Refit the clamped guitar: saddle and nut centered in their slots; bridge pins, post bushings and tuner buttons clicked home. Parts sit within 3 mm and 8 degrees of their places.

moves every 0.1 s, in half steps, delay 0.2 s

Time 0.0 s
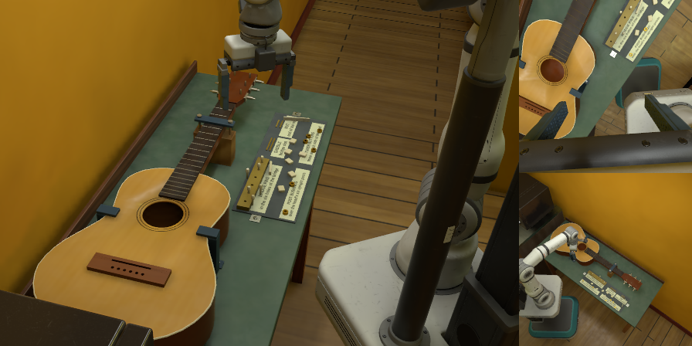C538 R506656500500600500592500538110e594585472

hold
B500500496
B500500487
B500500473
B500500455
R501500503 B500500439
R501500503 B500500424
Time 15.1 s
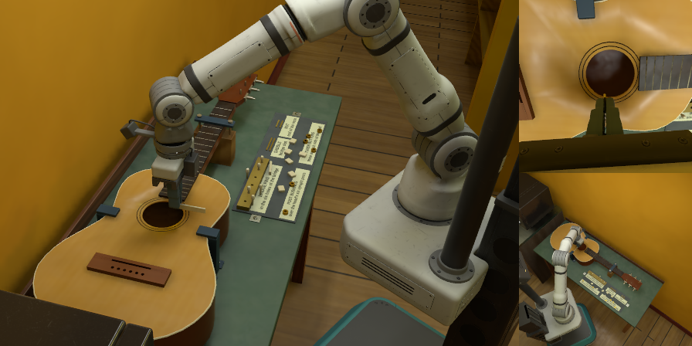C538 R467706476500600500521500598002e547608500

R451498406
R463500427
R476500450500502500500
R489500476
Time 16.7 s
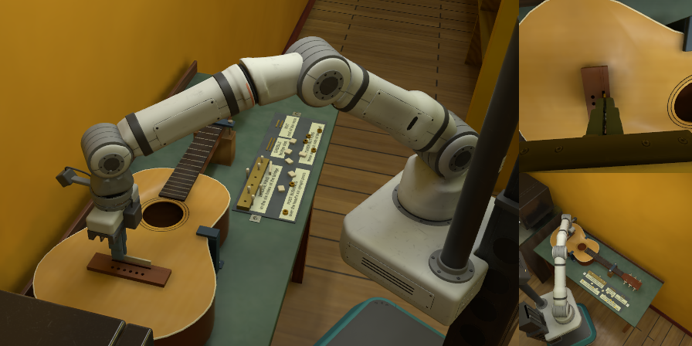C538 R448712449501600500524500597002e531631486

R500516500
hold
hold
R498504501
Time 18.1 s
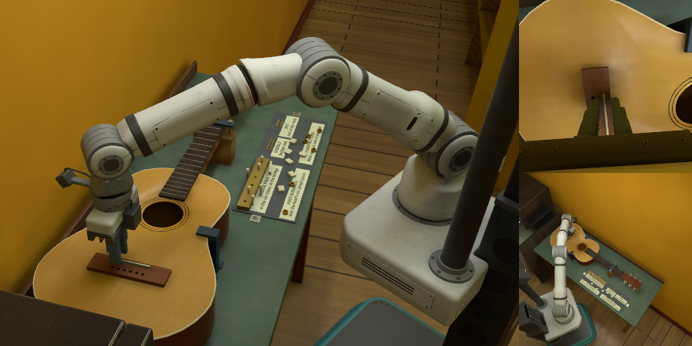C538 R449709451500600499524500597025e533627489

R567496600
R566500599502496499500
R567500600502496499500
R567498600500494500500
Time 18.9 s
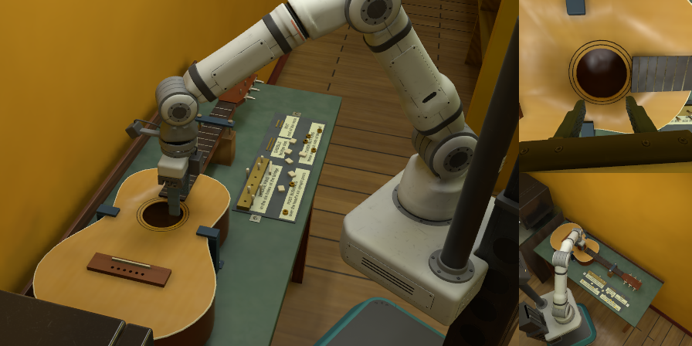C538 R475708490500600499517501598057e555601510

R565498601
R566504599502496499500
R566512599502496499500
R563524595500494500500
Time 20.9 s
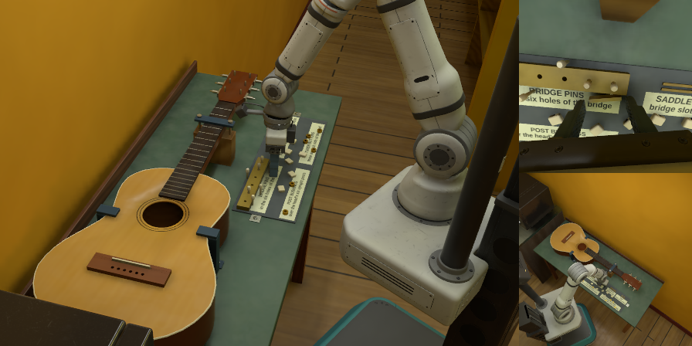C538 R521739560501600499505501600057e563598541

R500500500500500500460
R500500500500500500460
R500500500500500500460
R500496500500500500490
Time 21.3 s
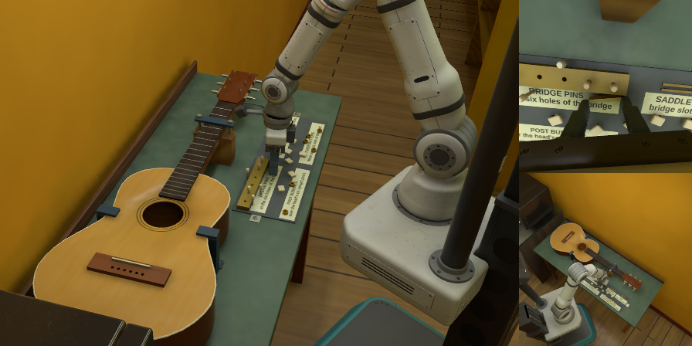C538 R521739560501600499505501600044e563598541

R500482500501500502490
R498464501501500502490
R493444508500490500500
R485432517500480500500
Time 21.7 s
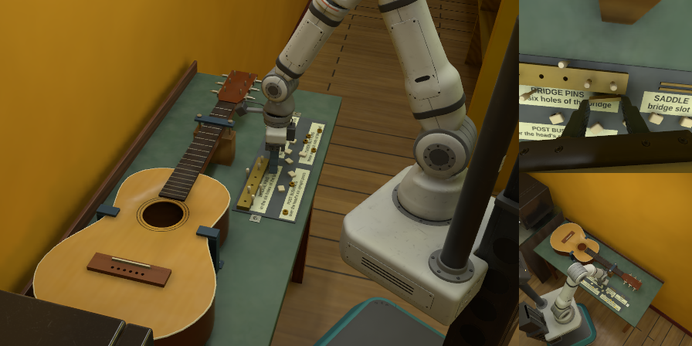C538 R521735560500600500505500600044e566597540

R477438526500470500500
R475452530500464500500
R473462534500462500500
R473464534500462500500
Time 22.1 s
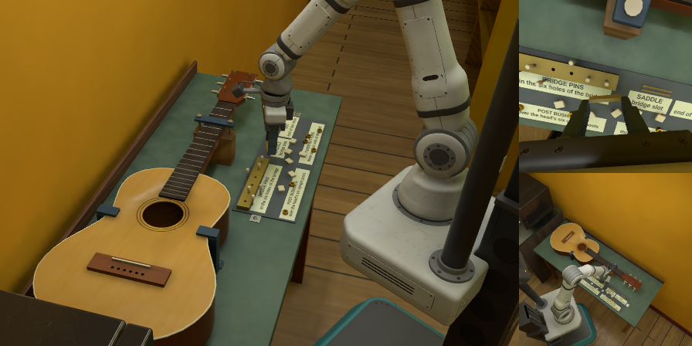C538 R517723564500600499486501599044e572594538

R475464533500462500500
R472464532500460500500
R472464532500460500500
R473464534500462500500
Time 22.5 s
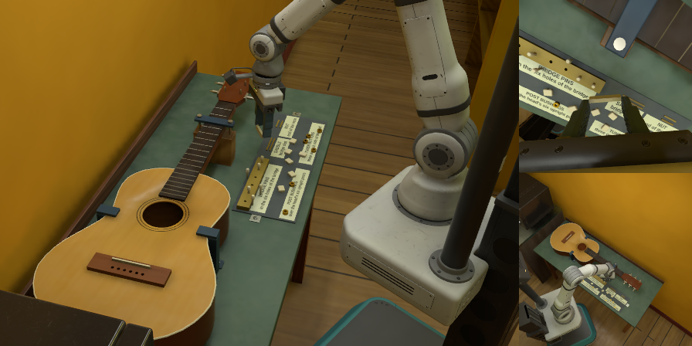C538 R511716571500600499459501591044e572594539

R472468535501462502500
R472472535501462502500
R470478536500462500500
R469482538500462500500
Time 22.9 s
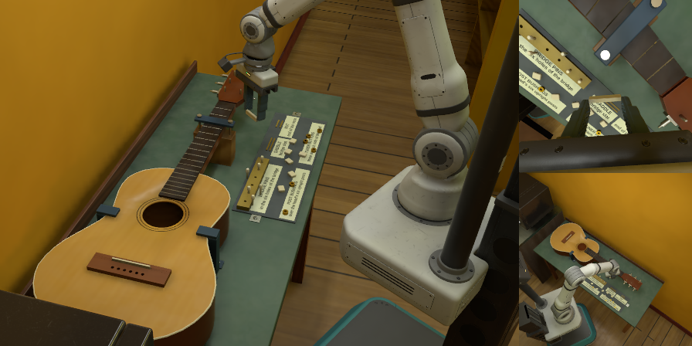C538 R505709578500600499436501577044e571595541

R467486539500460500500
R468490541501460502500
R467494542501462502500
R465498543500462500500
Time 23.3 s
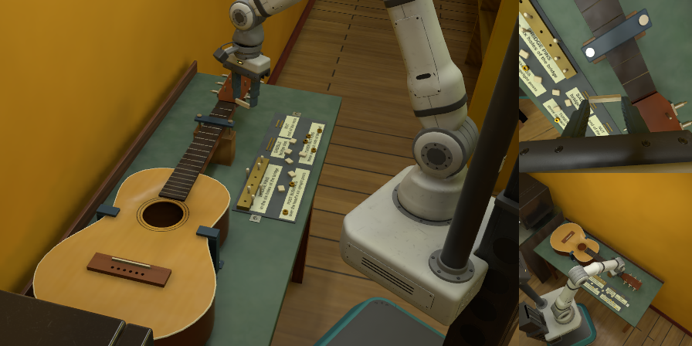C538 R499706586500600499417501556044e567598545

R465500543502462499500
R468500541500464500500
R475498530501472502500
R483500521501482502500
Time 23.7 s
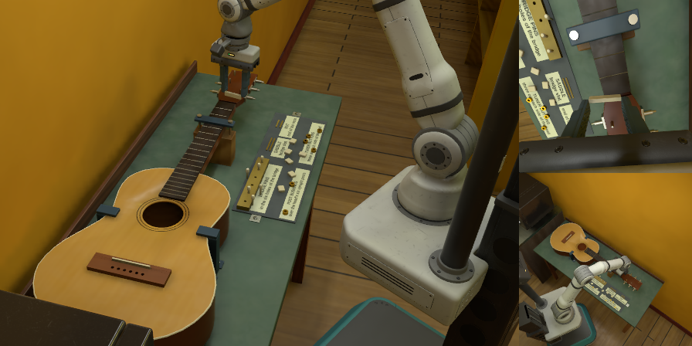C538 R492706595501600499405501532044e561602551

R492500509500490500500
R498500504
R500498500500500500500
hold
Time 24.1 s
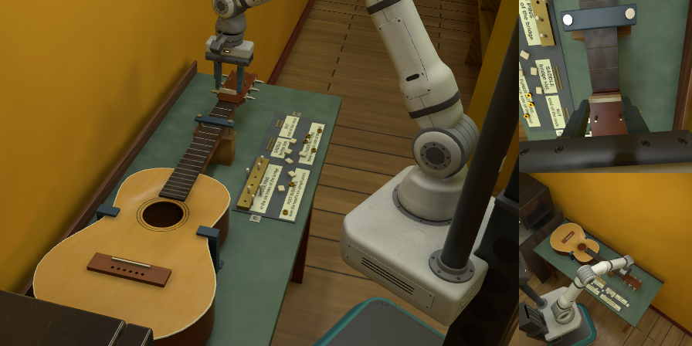C538 R490706598500600499403501523044e559604553

hold
R500512500
R498522501
R498530501
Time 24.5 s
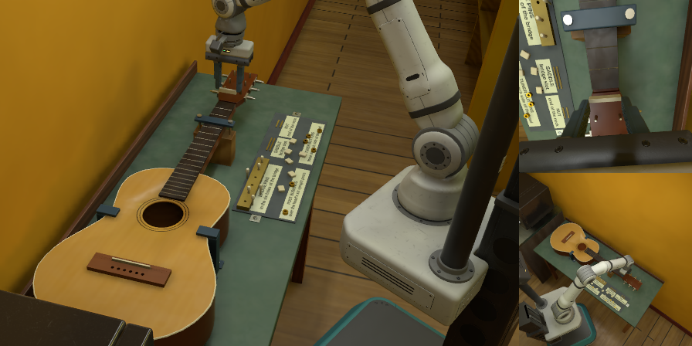C538 R490707598500600499403500524044e559604553

R498528501
R502522499
R502516499
R500514500
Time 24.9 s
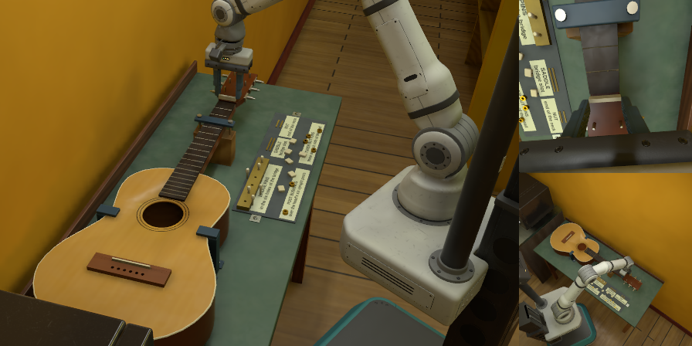C538 R489712598500600499403501524044e557606554

R500516500
R500512500500498500500
hold
hold
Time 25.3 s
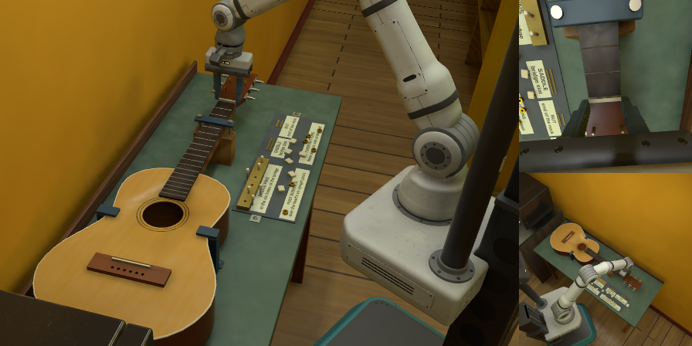C538 R489714598500600499403500523044e556607554

R500506500
R500502500500500500510
hold
hold
R502498499
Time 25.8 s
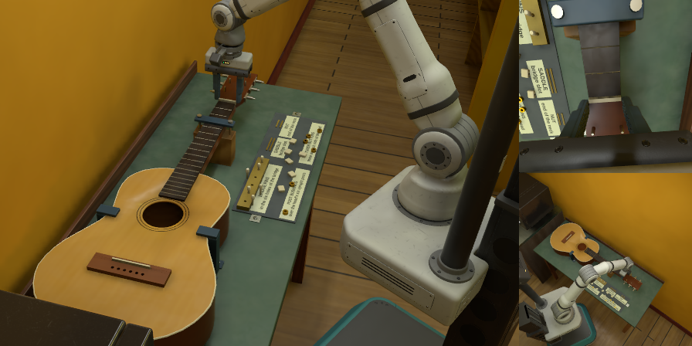C538 R489714598501600499403501523054e556607554

R502494499
R500480500
R502466496500504500464
R507466479500516500500
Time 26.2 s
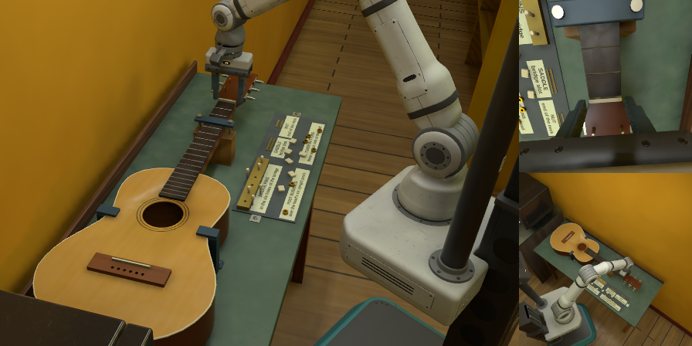C538 R489713598500600499403501523054e557606554

R512476460500530500500
R516488449500538500500
R516494446500540500500
R516498446500540500500
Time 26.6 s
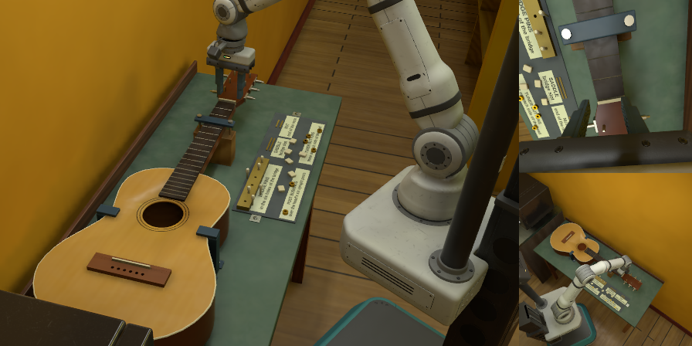C538 R491708591500600499408501540034e561602549

R516500446500538500500
R516500446500538500500
R516500446500540500500
R516500446500540500500
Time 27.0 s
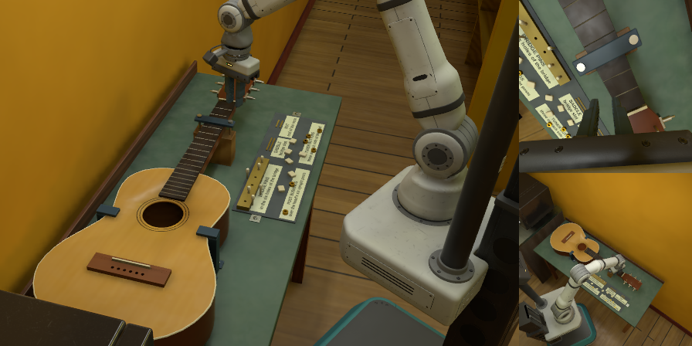C538 R495708580500600500423500563018e565598543

R516498446500540500500
R517500448500540500500
R516500446499540498500
R516502449497540500500
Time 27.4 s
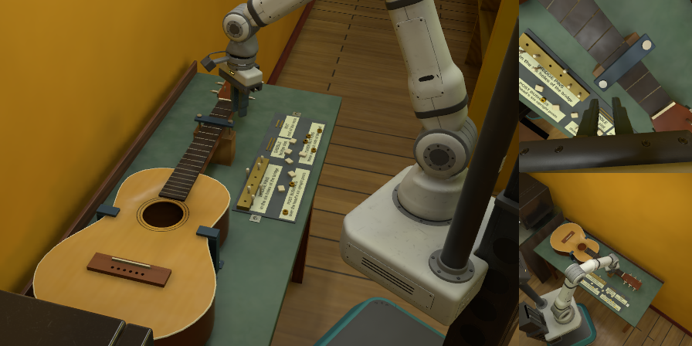C538 R498708569500600500444500583018e569595538

R513506452498538501500
R514512456500538500500
R512518460500540500500
R511526466500540500500
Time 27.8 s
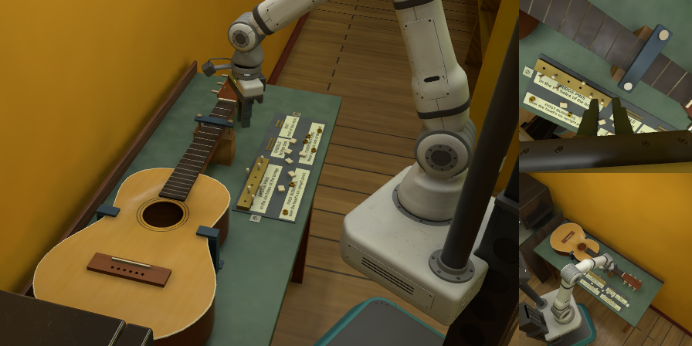C538 R501709559500600500469500595018e571593534

R510532471500540500500
R508540475499540498500
R505546481500540500500
R505552483500538500500
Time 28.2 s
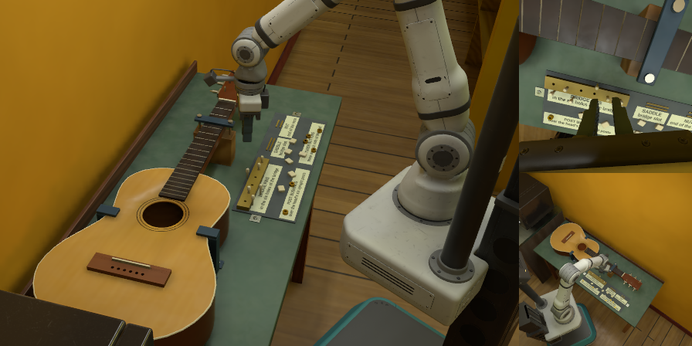C538 R503715553500600500497500600018e570594532

R504556486500536500500
R504560489498526501500
R502562493498514501500
R500550497500506500500
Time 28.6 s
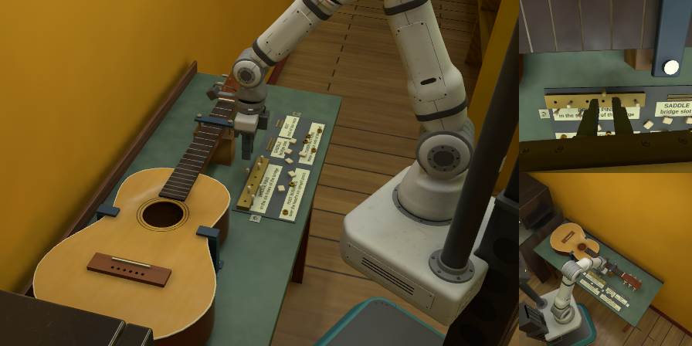C538 R504727550500600500521500598018e563597533

R502534499
R500516500
hold
R500500500
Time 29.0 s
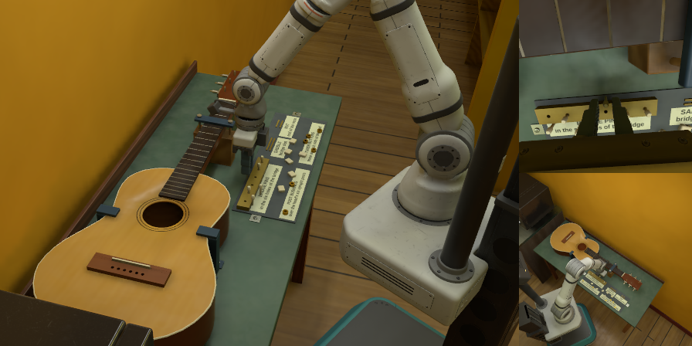C538 R504734550501600500524500597018e558600535

hold
R500500500500500500482
hold
R500500500
